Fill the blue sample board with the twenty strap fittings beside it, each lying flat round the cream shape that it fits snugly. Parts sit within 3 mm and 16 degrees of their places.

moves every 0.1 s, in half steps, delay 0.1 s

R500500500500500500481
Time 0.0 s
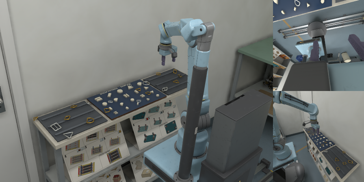C530 R543685644500600501577499564072e569613570

R499504504500498500500
R497508510500496500500
R491518521500492500500
R485528534500484503500
R479540547500480503500
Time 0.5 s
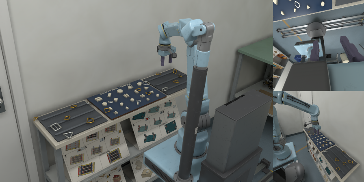C530 R542688647500600501574499568053e568614572

R475552555500476503500
R474560556500476503500
R477568559503476503500
R476572561503474503500
R473572561502474504500
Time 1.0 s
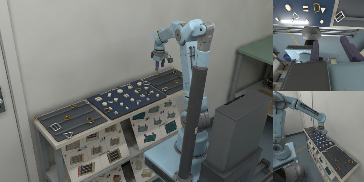C530 R536702661498600501559501581053e561620589

R473572561502474504500
R475572562503476503500
R475572562503476503500
R475572562503474503500
R475570562502474504500
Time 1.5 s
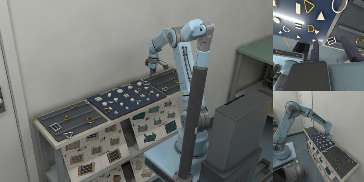C530 R528723679495600501535501594053e555631610

R473564561503476503500
R478554552503480503500
R483544540503484503500
R490530528502490501500
R494518513
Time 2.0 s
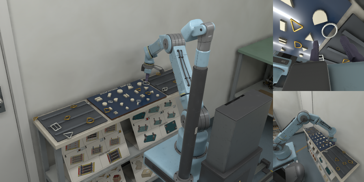C530 R522738693493600501516500599053e552646626

R497510503502498501500
R499504502
R500500500500500500500
hold
hold
R500506503
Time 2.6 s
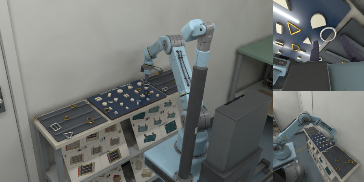C530 R522740694493600501515500599053e552649628

R500518503501500498500
R500528503
R500528500
R500522500
R500516500
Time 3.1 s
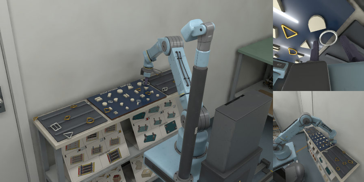C530 R522746694493600502515499599053e551651630

hold
R502504501
R500502503498500499488
hold
R500500500
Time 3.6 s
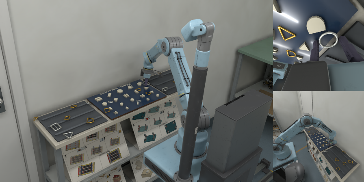C530 R522747695494600501515500599051e551652631

hold
hold
R500494500
R500484500502500501490
R496474499
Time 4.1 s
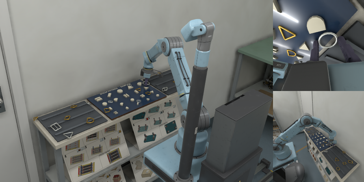C530 R522747695494600501515500599047e551652630

R491464495500500500500
R474462484
R457468470
R436482458500502500500
R420492447
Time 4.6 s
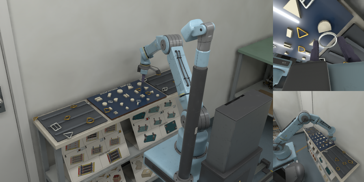C530 R515738690493600502515499599047e549647626

R410498439498502499500
R410500439498504499500
R410506439
R413512442500502500500
R425518449
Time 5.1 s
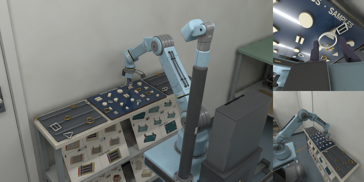C530 R491738674494600501518500598047e536645617

R444522461500502500500
R463520475
R480516489
R493510496
hold
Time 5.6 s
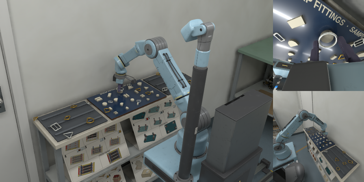C530 R479743666494600501519500598047e527648614

hold
hold
R500506500
R500510500
R500512500
R502510501
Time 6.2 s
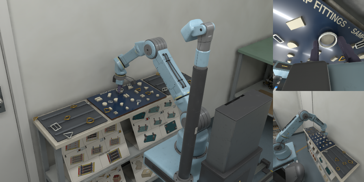C530 R479745666494600501519500598047e527649615

R500510500
R500508500
R500506500
R500506500
hold
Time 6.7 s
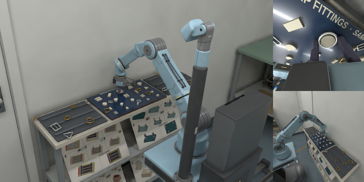C530 R479747666494600501519500598047e527650615

hold
hold
hold
R500500500501500498510
R500500500501500498506
hold
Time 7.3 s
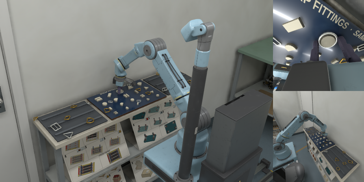C530 R479747666494600502519499598051e526650615

hold
hold
hold
R500496500
R500486497
R501474496
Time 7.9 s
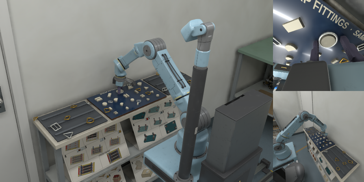C530 R479747666495600502519499598053e526650615

R504464495500502500500
R510464490500510500481
R520468482500518500500
R530478473498524499500
R539490465498532499500
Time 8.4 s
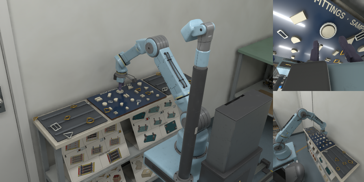C530 R481740664495600502524499597050e529644611

R545498462498536499500
R547500461498536499500
R550500461498538499500
R547500461498538499500
R546502463500536497500
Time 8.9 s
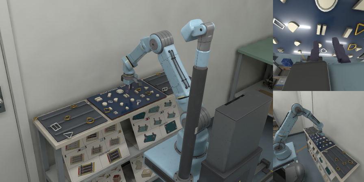C530 R494738654496600503556500583034e533635602

R547508461500534497500
R541512466498530499500
R536518475498526499500
R523518485498516499500
R510514490500508500500
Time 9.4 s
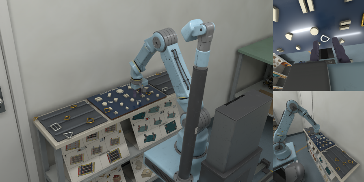C530 R505740644498600503578500562034e536630596

R504510495
hold
hold
hold
R500510500497500497500
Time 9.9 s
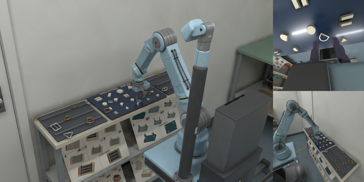C530 R507742643498600503580500559034e536630596

R497518500495500496500
R497522500
R500518500
R502514501
R500508500
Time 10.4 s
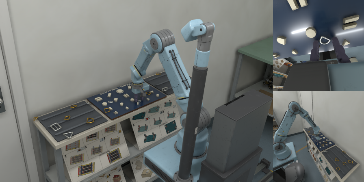C530 R507746643500600501580500560034e533633598

R502504501
hold
hold
hold
R502502501500500500484
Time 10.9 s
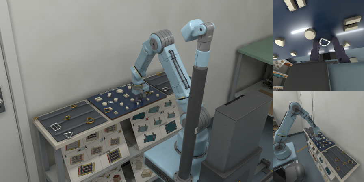C530 R507748643500600501580500559034e533633599

hold
hold
hold
hold
hold
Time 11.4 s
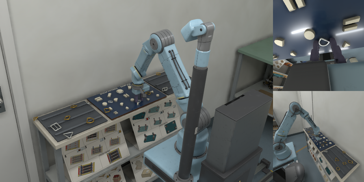C530 R507748643500600501580500559028e533633599

R500498500
R500490500
R498478499500502500500
R497468497500504500500
R492468494500508500500
R489472488500516500500
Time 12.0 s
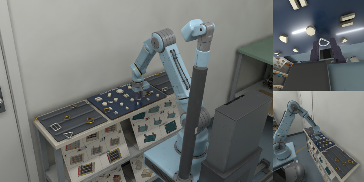C530 R507743643500600501581500558028e534631597

R483482483500524500500
R477494478498530499500
R473498476498534499500
R475500474500536500500
R476500475500536500500
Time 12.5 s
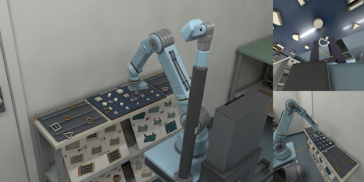C530 R501739638500600501594500534028e532630591

R475500474500536500500e473502470
R475500474500536500500e473504470
R476500472500536500500
R476504475500536500500
R478508477500536500500
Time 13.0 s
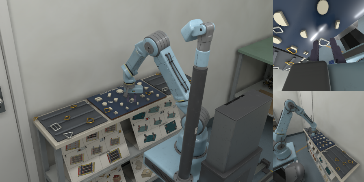C530 R494739631500600501600500500028e526630583

R481514479500532500500
R486516483500524500500
R490516490500514500500
R494514495500508500500
R498510499
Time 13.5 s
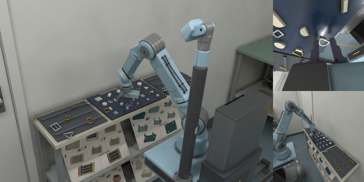C530 R490743626500600501598500478028e520632579

hold
R500500500
hold
hold
R500504500
R499508502
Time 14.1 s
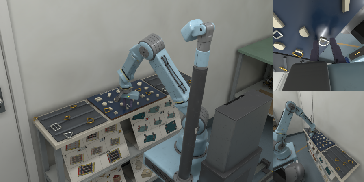C530 R490744626500600501597500477028e519633579

R497510500497500500500
R498510499
R501510498500500500500
R501510498
R500506500
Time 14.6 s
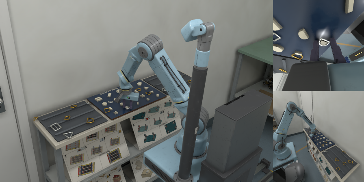C530 R490747626500600500597500477028e518634581

R499504502
hold
hold
hold
R500500500500500500510
R500500500500500500505
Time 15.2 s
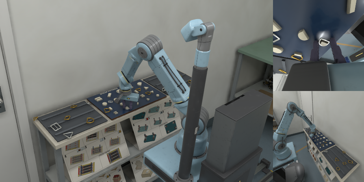C530 R490747626500600500597500477028e518635581

hold
hold
hold
R500490500
R497480503
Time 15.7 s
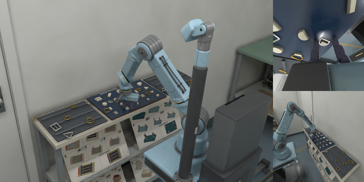C530 R490747626500600500597500477034e518635581

R496470507
R497464516500496500500
R502464538504490501500
R502472564506486502500
R502486589509480502500
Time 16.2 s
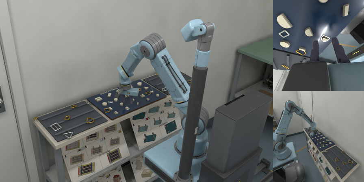C530 R489739630500600501598501480034e521632580

R503496603509476502504
R504500612510474500500
R504500615512474502495
R502502613512474502500
R504502615512474502500
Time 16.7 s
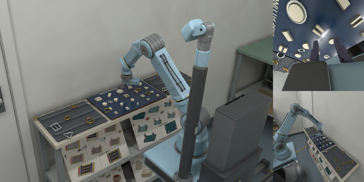C530 R490737658497600510600502502037e522638595

R502506613513476500500
R504510605513478500500
R503516585510480500500
R502518564507486501500
R498516537504492501500
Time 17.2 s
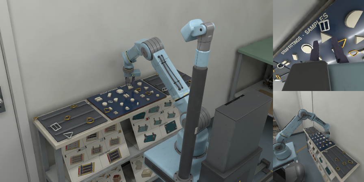C530 R491739684495598518597501523032e524649613

R499512517503496500500
hold
hold
hold
hold
R498510499
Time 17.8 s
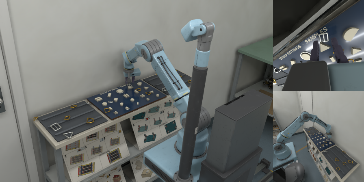C530 R491742692494598520596500528032e524653616

R498518499500500497500
R498522499
R500518500
R502514501
R502508501
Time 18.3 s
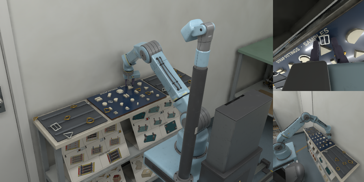C530 R491746691495598520596499528032e522655617

R502504501
R503502500
hold
hold
R500500500500500500485
hold
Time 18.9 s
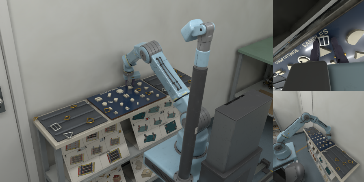C530 R491747692495598520596499528032e522655618

hold
hold
hold
R500492500
R500482500
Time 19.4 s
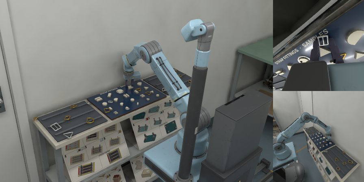C530 R491747692495598520596499528025e522655618

R498470496500502500500
R497464487500506500500
R493466471500514500500
R490472453497522500500
R482486434497528500500
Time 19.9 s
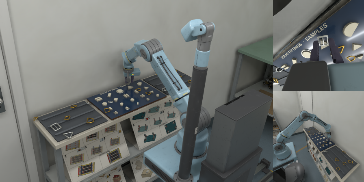C530 R491740690495598521597499525025e522651613

R481496422497534500500
R479498415496536499500
R480500414496538499500
R482500415498538499500
R482500415498536499500
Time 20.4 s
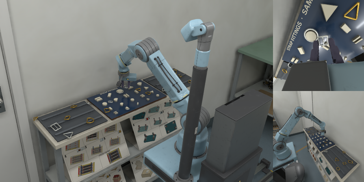C530 R485738668501598518600500492025e515644597

R482500415498536499500
R482500415500538500500
R482500415501538498500
R482500415500536497500
R482500415500538497500
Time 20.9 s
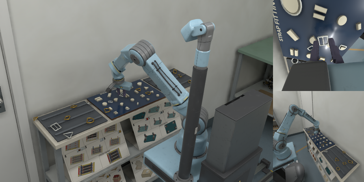C530 R481738647507598517592500461025e509641578

R483500414501538498500
R485506415503536500500
R485514420503534500500e479512431
R485520436501528498500e479518444
R489524450501520498500e482516462
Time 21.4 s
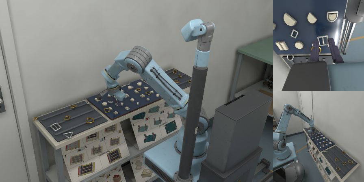C530 R476739622514598514571500429025e504641559

R496520473501512498500
R499514489
R500508497
R500502500
hold
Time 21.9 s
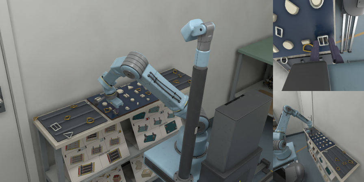C530 R475743614517598514563500422025e501644553

hold
R500504500499498502500
R500508497499496502500
R500510500
R500510500
R500510500
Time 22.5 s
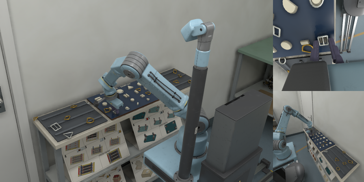C530 R475745614516598513564500423025e501644554

R500510500
R500508500
R500506500
hold
hold
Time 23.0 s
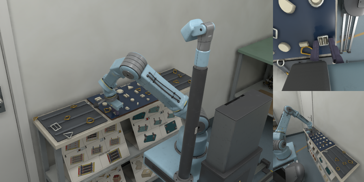C530 R475747614516598513564500423025e500645554

R500502500500500500510
R500502500500500500506
hold
hold
R500500500
R499492502
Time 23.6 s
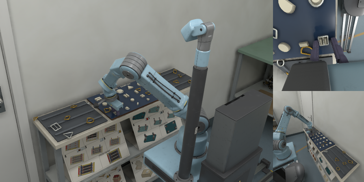C530 R475747614516598513564500423031e500646554

R497482503
R493470505497500503500
R487462510496500505507
R471464523494498511500
R452474533489496517500
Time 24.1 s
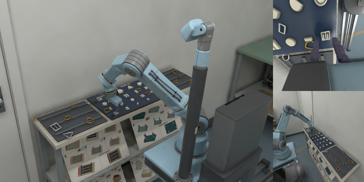C530 R473741615514598512564500424034e502643555

R436486546484496523500
R423494556480496528500
R416500561479494532500
R414502561479494532500
R416504561479496532500
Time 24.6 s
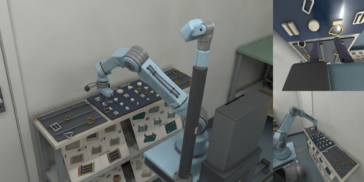C530 R453737630489599495567503426038e502646574

R421510554482496532500
R436516546486496527500
R451518535489496520500
R472516518494498511500
R488512508498500506500
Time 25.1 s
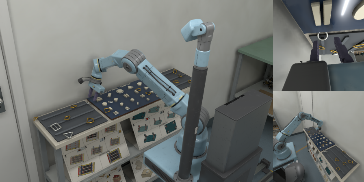C530 R437740641470593481569508428038e500659595

hold
hold
hold
R494512495498498499500
R486522491
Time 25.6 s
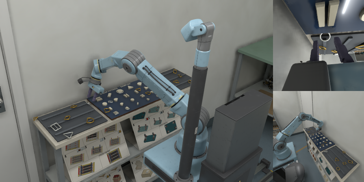C530 R435742642468592480569509428038e500660596

R485526490
R489522491
R492516494
R494510495
R498504496
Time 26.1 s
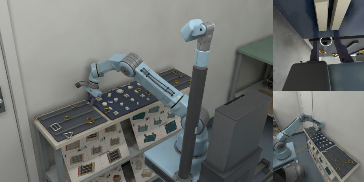C530 R432747640468593479569508428038e498664596

R503504497
hold
hold
hold
R500500500500500500486
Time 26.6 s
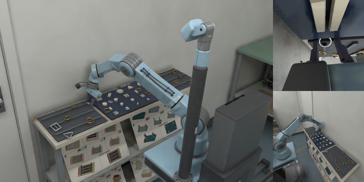C530 R432748639468593479569508428038e497664596

hold
hold
hold
R500494500
R500484500
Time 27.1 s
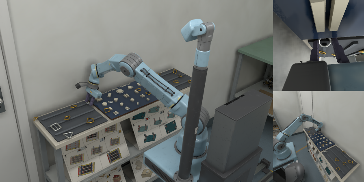C530 R432748639468593479569508428033e497664596

R502472501
R509462502501498498500
R527462504507496495500
R549466507510494490500
R573476509516490487500
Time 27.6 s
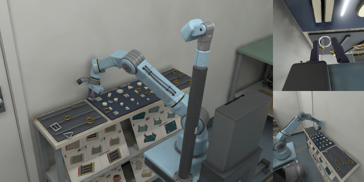C530 R435740640470593481570508430033e500659594

R595488514521486484500
R607496515524486481500
R610500518522486479500e522460467
R612502515522484477500
R612502515522484477500
